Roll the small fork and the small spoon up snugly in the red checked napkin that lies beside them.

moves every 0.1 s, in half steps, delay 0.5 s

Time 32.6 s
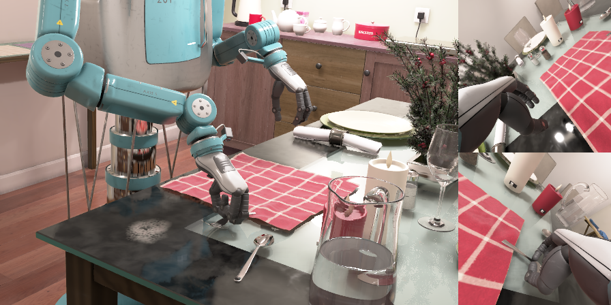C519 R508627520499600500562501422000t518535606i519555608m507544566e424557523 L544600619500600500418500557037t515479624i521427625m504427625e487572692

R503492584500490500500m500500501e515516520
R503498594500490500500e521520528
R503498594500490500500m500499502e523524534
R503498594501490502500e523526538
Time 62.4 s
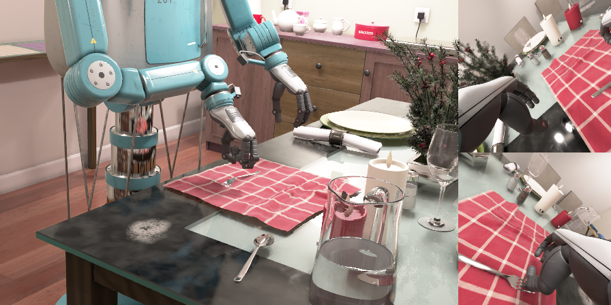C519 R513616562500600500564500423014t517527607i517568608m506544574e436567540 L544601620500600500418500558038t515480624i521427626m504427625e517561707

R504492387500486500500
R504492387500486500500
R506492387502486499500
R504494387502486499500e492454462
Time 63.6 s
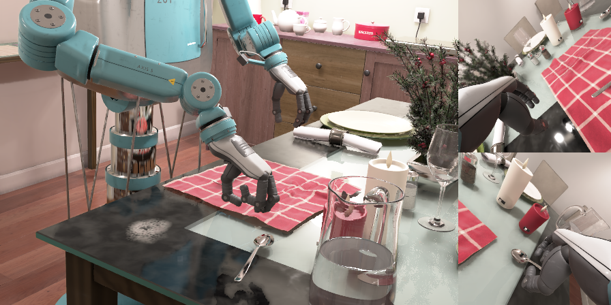C519 R516612494499600501584501446014t517527606i517568608m506544574e425542510 L544601620500600500418500558038t515480624i521427626m504427625e517561707

hold
hold
hold
R505512511t500502500i500498500
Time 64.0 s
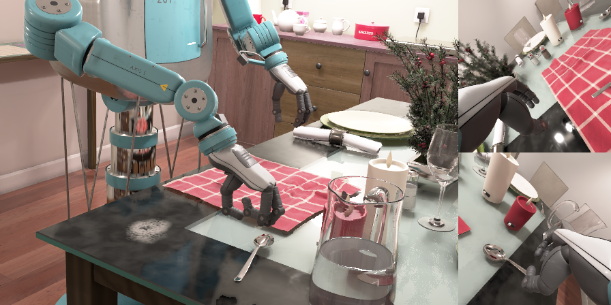C519 R516611479500600501587500451014t517527606i517568608m506544574e429537507 L544601620500600500418500558038t515480624i521427626m504427625e517561707

R510524524498500501500t500502499i500498499
R517538534t500501500i500498500
R518546536t500501499i500498499
R513548529t501503499i501497499m500500497
R507544517t501500500i500499500m500499500
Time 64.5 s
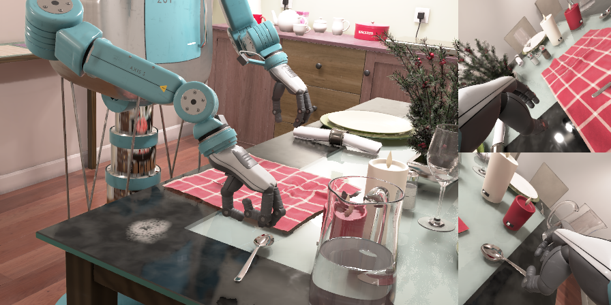C519 R516612479500600501587500452014t517527606i517568608m506544574e430538508 L544601620500600500418500558038t515480624i521427626m504427625e517561707

R503540507t500499501i500500501m500500501
R501534502
R500520500i500501500
R500508500
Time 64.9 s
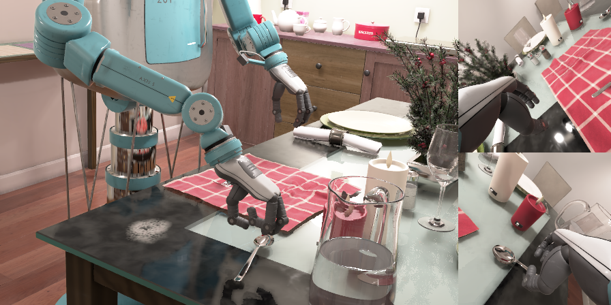C519 R519619485500600500588500452012t517528606i517566608m506544574e433542511 L544601620500600500418500558038t515480624i521427626m504427625e517561707

hold
Rt500503500i500497500
Rt500505500i500495500
hold
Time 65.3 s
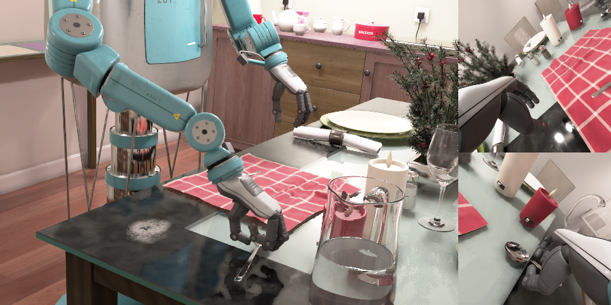C519 R520627487500600500587500452011t518528606i518565608m506543574e436546514 L544601620500600500418500558038t515480624i521427626m504427625e517561707

Ri500495500
Rt500502500i500495500
Ri500495500
Rt500502500i500495500
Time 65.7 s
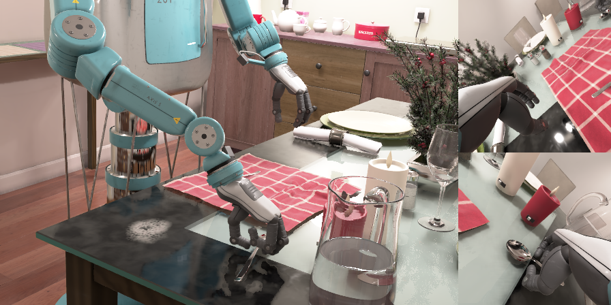C519 R520628487500600500588500452009t517530607i518564608m506544574e437546515 L544601620500600500418500558038t515480624i521427626m504427625e517561707

Rt500503500i500495500
Rt500503500i501495500
Rt500503500i500496500
Rt500499499i500499499
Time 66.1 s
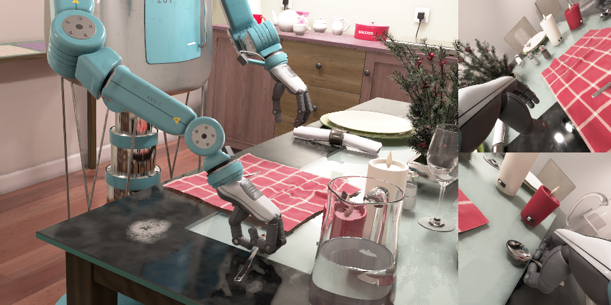C519 R520628487500600500588500452002t517534607i518558608m506544574e437546515 L544601620500600500418500558038t515480624i521427626m504427625e517561707

Rt501501498i501498498m500500498
Rt501503497i501496497m500500497
hold
Rm500500497
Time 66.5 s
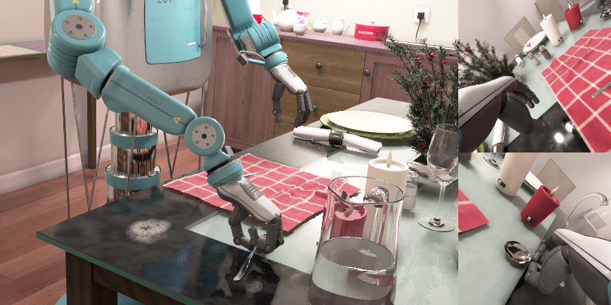C519 R520628487500600500588500452000t517536607i519554609m506544574e437546515 L544601620500600500418500558038t515480624i521427626m504427625e517561707

Rt500504499m500500497
Rm500500497
Rm500500497
Ri501496499m500500497
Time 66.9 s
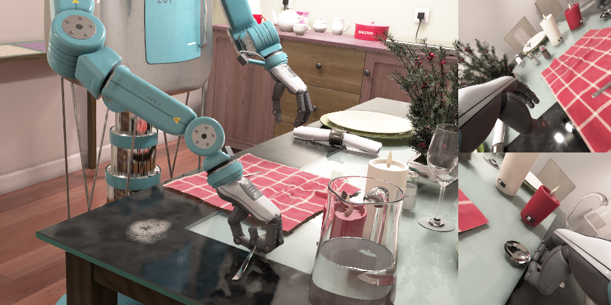C519 R520628487500600500588500452000t518536605i519552607m506544572e437546515 L544601620500600500418500558038t515480624i521427626m504427625e517561707

hold
Rm500500497
hold
Ri500496497m500500497
hold
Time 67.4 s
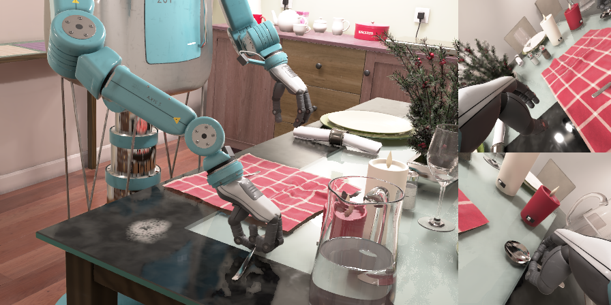C519 R520628487500600500588500452000t518537606i519552607m506544568e437546515 L544601620500600500418500558038t515480624i521427626m504427625e517561707

hold
R500484500
R500466500
R500448504t501503499i501497499m500501500
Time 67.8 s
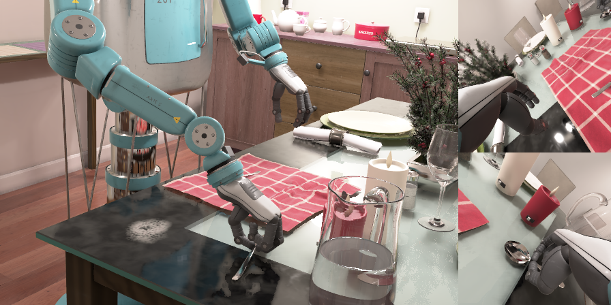C519 R520628487500600500588500452000t518537606i520552608m506544565e437546515 L544601620500600500418500558038t515480624i521427626m504427625e517561707

R501442513
R502450534500502500500m500500502
R503468558500504500500
R502484582500506500500e489510505
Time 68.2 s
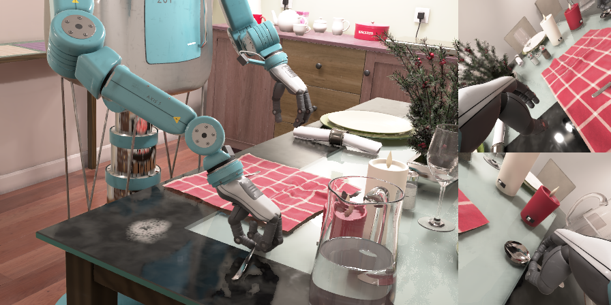C519 R520627487500600500588500452000t517537606i519551607m507544563e436546514 L544601620500600500418500558038t515480624i521427626m504427625e517561707

R502494597501506502500
R503498603501508502500
R503500603500508500500
R504500605500506500500
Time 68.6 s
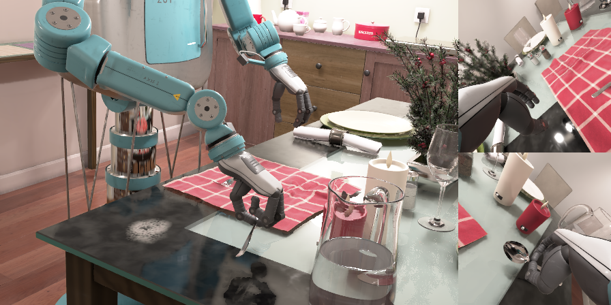C519 R520615492500600500587500451000t518537606i520551607m506544564e430544511 L544601620500600500418500558038t515480624i521427626m504427625e517561707

R504500605500506500500
R503500603500508500500
R503500603500508500500e525530539
R503500603500506500500
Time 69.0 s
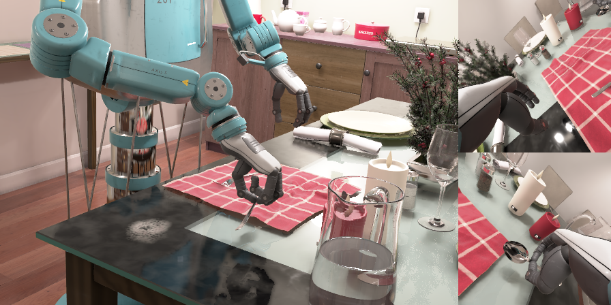C519 R521614512499600500584500446000t518537606i520551608m506544565e430549515 L544601620500600500418500558038t515480624i521427626m504427625e517561707

R503498603500506500500
R502498606501506502500
R504500605501506502500
R503500603500506500500e535526561
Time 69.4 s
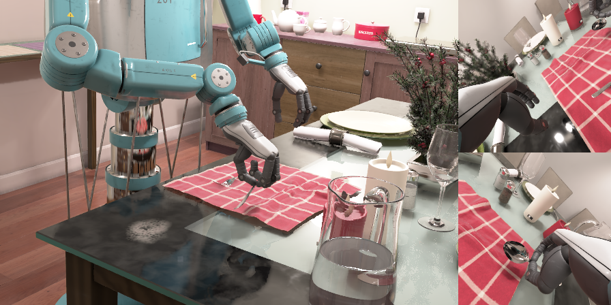C519 R521614534500600499581500442000t518537606i520551608m506544565e434556523 L544601620500600500418500558038t515480624i521427626m504427625e517561707

R503502599500508500500e533522562
R501512584500506500500e527518558
R501524565500504500500
R500532537t501504498
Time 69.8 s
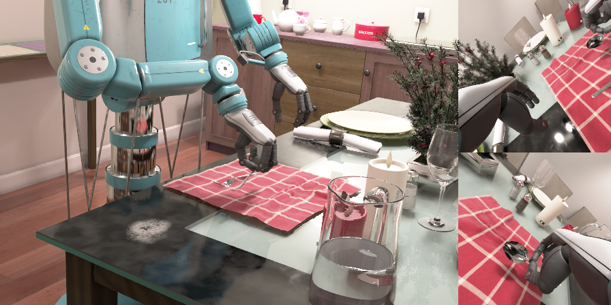C519 R522614553500600500579500438000t518537606i520551608m506544565e439561532 L544601620500600500418500558038t515480624i521427626m504427625e517561707

R500536515
R500524504
hold
R500500500
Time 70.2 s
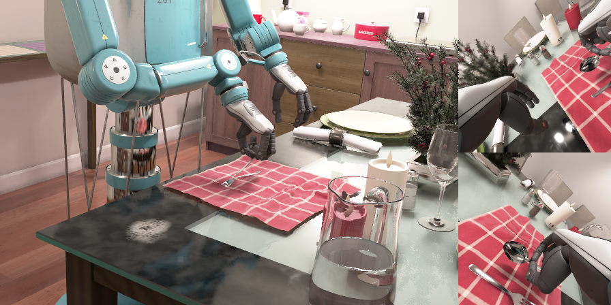C519 R522615575500600500576500434000t518537606i520551608m506544565e446567547 L544601620500600500418500558038t515480624i521427626m504427625e517561707

hold
R499502498
R500508500
R498516501
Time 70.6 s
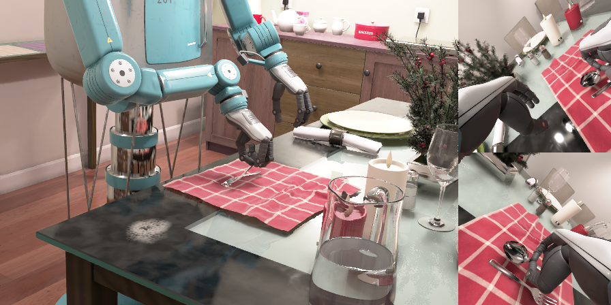C519 R523621579500600499575500434000t518537606i520551608m506544565e446568550 L544601620500600500418500558038t515480624i521427626m504427625e517561707

R498522501
R498524501
R499522503
R498520501i500498499
R500512500t500501500i500499500
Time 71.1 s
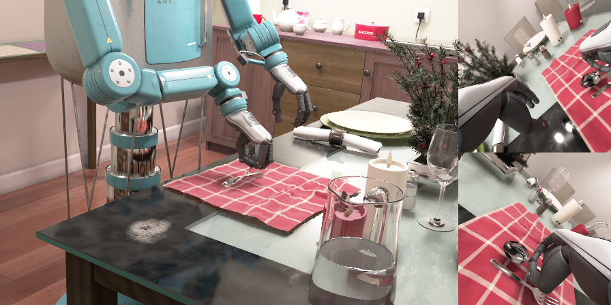C519 R522622579500600500575500434000t518537606i520551608m506544565e446568550 L544601620500600500418500558038t515480624i521427626m504427625e517561707

Rt500499500i500501500
R498504501t500498500i500501500
Rt500497500i500502500
Rt500497500i500503500
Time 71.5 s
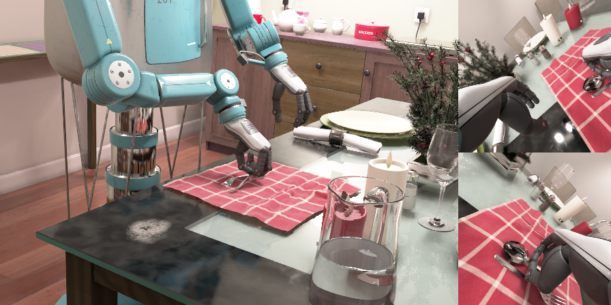C519 R522627579500600499575500434000t518537606i520551607m506544565e445569552 L544601620500600500418500558038t515480624i521427626m504427625e517561707

Rt500493502i499508500m500500501
Rt500493501i499511500m500499505
Rt500497500i498508500m500500506
Rt500501499m500500506
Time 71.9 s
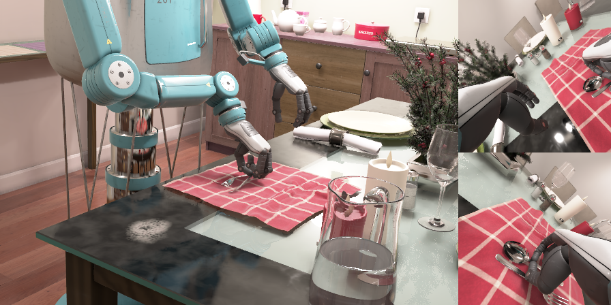C519 R522628579500600500575500434000t518535606i520552607m506544565e445569552 L544601620500600500418500558038t515480624i521427626m504427625e517561707

Rm500500505
Rt500501500
R500498500
R500488500
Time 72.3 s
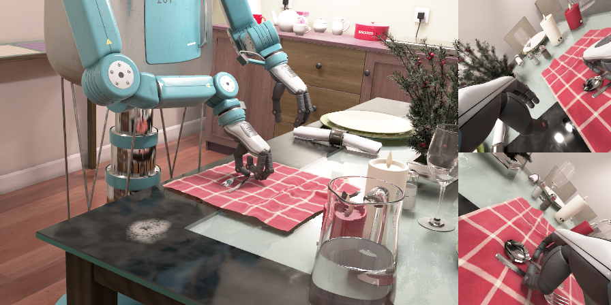C519 R522628579500600500575500434009t518529607i519562607m506543569e445569552 L544601620500600500418500558038t515480624i521427626m504427625e517561707

R500474500
R497460497e504494485
R491452495
R474458489
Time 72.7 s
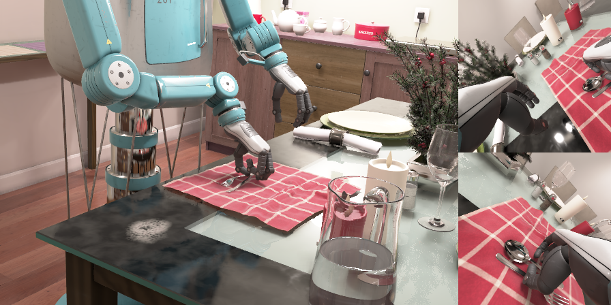C519 R522628579500600500575500434008t518531606i518563607m507543574e445569552 L544601620500600500418500558038t515480624i521427626m504427625e517561707

R454468485501498502500
R431480477501496502500
R419486474500494500500
R417490473e431490451
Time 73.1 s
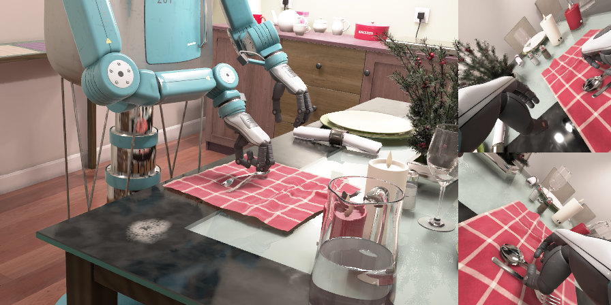C519 R521620579500600500575500434008t518531606i518563607m507543574e445568549 L544601620500600500418500558038t515480624i521427626m504427625e517561707

R424492476500496500500
R445496482
R463498490501498502500
R482498494
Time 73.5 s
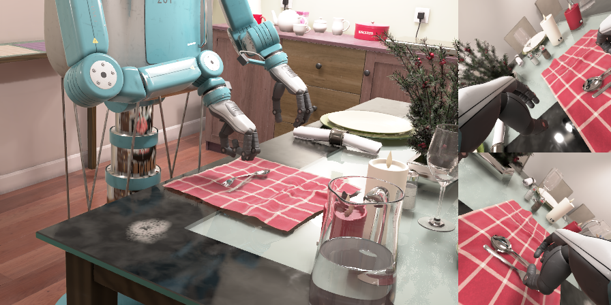C519 R511615575500600500577500436008t518531606i518563607m507543574e438568544 L544601620500600500418500558038t515480624i521427626m504427625e517561707

hold
hold
hold
Rt500500501i500501502m500500501
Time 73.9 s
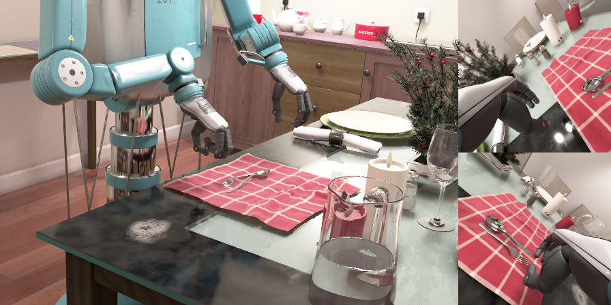C519 R497614571500600500578500438008t518531606i518563607m507543574e425566535 L544601620500600500418500558038t515480624i521427626m504427625e517561707

Rt500494508i499509511m499501512
Rt501480517i500525518m498510532
Rt501465516i502535514m498538547
Rt500467510i504529506m498560539
Rt498475501m499554520
Rt497489498i502508498m500527503
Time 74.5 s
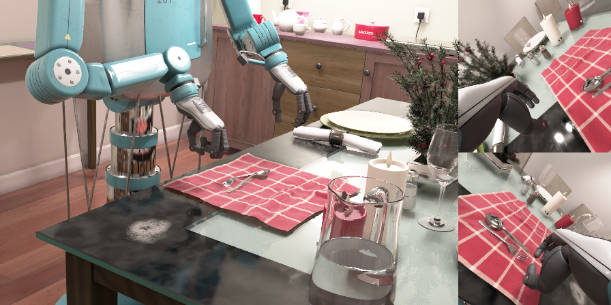C519 R495613570499600500578501438009t518530607i518564609m506543574e423565534 L544601620500600500418500558038t515480624i521427626m504427625e517561707

Rt497495498i501504499m500511499
hold
hold
hold
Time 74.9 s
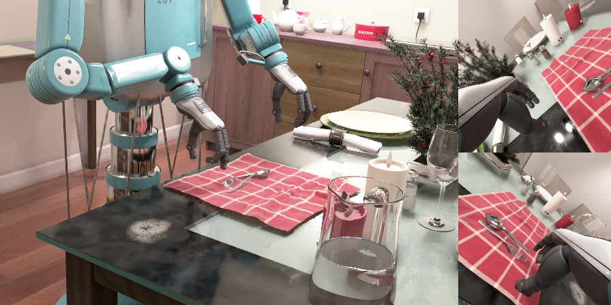C519 R495613570499600500578501438072t519500625i519598626m504574622e423565534 L544601620500600500418500558038t515480624i521427626m504427625e517561707

hold
hold
hold
hold
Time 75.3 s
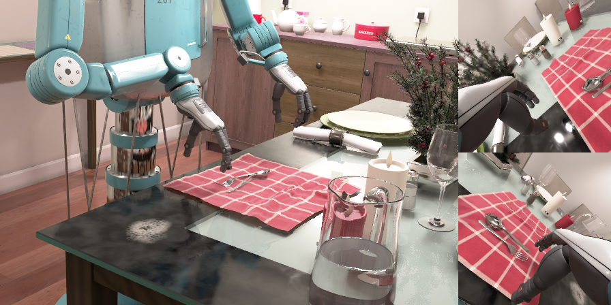C519 R495613570499600500578501438096t515488623i521606624m504605625e423565534 L544601620500600500418500558038t515480624i521427626m504427625e517561707

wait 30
R496504500t500506502i500498501m500499500 L495504498t500499500i500502500m500502500
R491506499t500513502i500493501m500493500 L488508497m500501500
R488506498t500517501i500489501m500488500 L483512496t501495499i500504499m500502499
R491506499t500513500i500487500m500488500 L483512496502502499500t500499500i500501500m500501500
R491508499t500510500i500488500m500488500 L480516493t500496500i500503500m500502500
R490508498499500498500t500511500i500488500m500488500 L473522492t500500501i500501500
R488508498t500514500i500487500m500488500 L466526491500502500500t500498500m500501500
R487510499t500512500i500488500m500488500 L463526490t499500500m500501500
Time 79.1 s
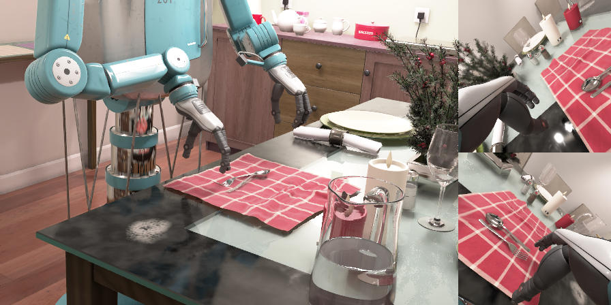C519 R494614570499600500578501438091t515496625i521601625m504602625e421565534 L543602619500600500418500558036t515479624i521428626m504428625e515562707

R487512499t500510500i500488500m500488500 L463526490500502500500t500499500
R486512497t500507500i500493500m500488500 L463528490500502500500
R487512499t500502500i500495500m500495500 L463528490
R487512499t500502500i500496500m500495500 L461528490500502500500
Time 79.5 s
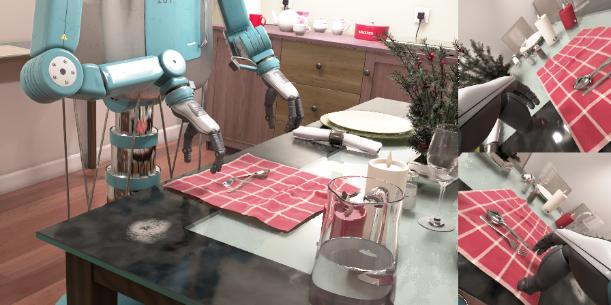C519 R492616570500600500578500438061t515511625i521585625m504587625e419565534 L538606618500600500419500559030t515476625i521431625m504430625e511564705

R487512499i500497500m500499500 L466526491t500501500
R489512500t501506499i500495499m500497499 L470524491500502500500
R493512499t500501500i500499500m500499500 L475520493500502500500
R496510500 L481518495500502500500
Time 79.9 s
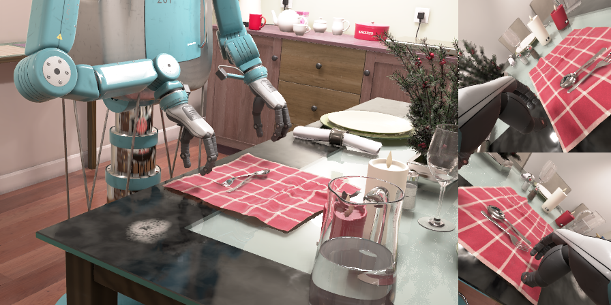C519 R489618570500600500578500438037t515522625i521573625m504574625e417565533 L531611616500600500420500560029t515475624i521431625m504431625e507566704

R496510500 L483516496
R496510500i500501500 L485516496500502500500
R496510500 L488516497
R497510499 L493516499
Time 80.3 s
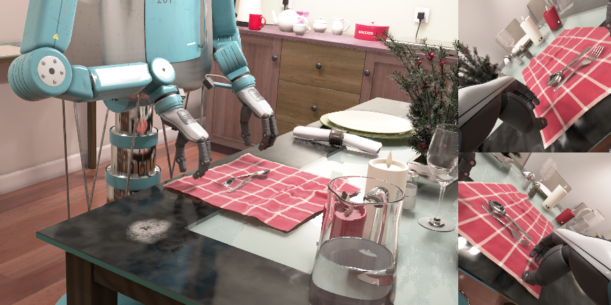C519 R487621570500600500578500438029t515525624i521568625m504570625e415564533 L523617614500600501421500561030t515476625i521431625m504431625e501568702

R497510499 L495516498
R500508500e505498496 L495516498e504500498
R500508500 L497514499
R500508500 L500514500
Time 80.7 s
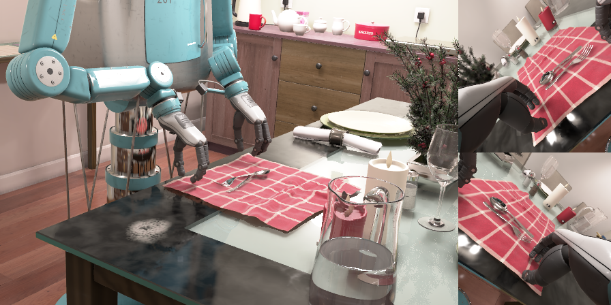C519 R486623569500600500578500438030t515524625i521569625m504569625e414564534 L519621613500600501422500562030t515476625i521431625m504431625e499568701

R498510501 L498514501
R498510501 L497512499
L500510500
Rt501500500 Lt501500500
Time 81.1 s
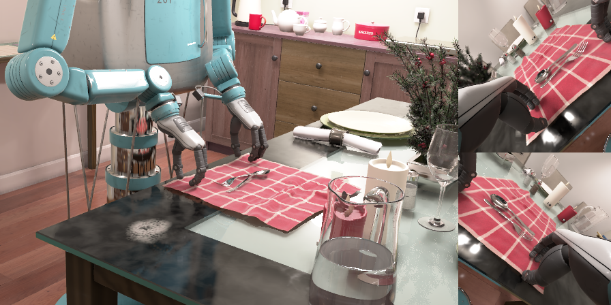C519 R485625569500600500578500438031t515524625i521569625m504569625e414564534 L518623613500600501421500562030t515476625i521431625m504431625e498569701

Rt501505500i500496500m500495500 Lt501495500i500504500m500505500
hold
Ri500496500m500495500
Rt500505500i500496500m500495500 Lt501495500i500504500m500505500
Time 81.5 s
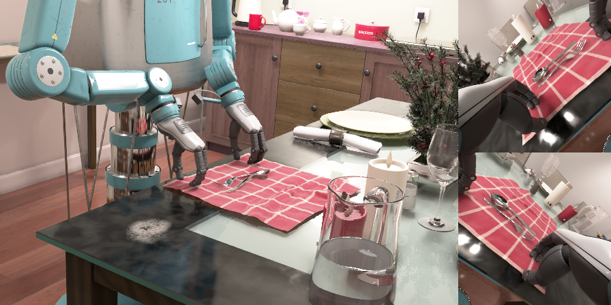C519 R485625569501600500578500438030t514524624i521569625m504569625e414564534 L518626612500600500422500562030t514476624i521431625m504431625e498569701

Ri500496500m500495500 L501510502t501495500m500505500
Rt500504500i500496500m500495500 Lt501495500i500504500
Rt501505500i500496500m500495500 Lt501494500i500504500m500505500
Ri500496500m500495500 Lm500505500
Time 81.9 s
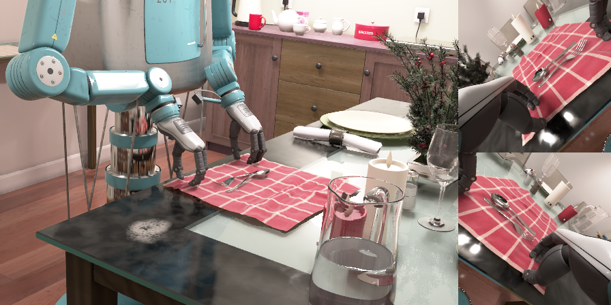C519 R485625570500600500578500438024t515527624i521566625m504565625e414564534 L518626612500600500422500562025t514474624i521434625m504435625e499569701

Rt501505500i500496500m500495500 Lt501494500i500504500m500505500
Rt500505500i500496500m500495500 Lt501494500i500504500m500505500
Rt500505500i500496500m500495500 Lt501494500i500504500m500505500
Rt500505500i500496500m500495500 Lt501493499i500504500m500505500
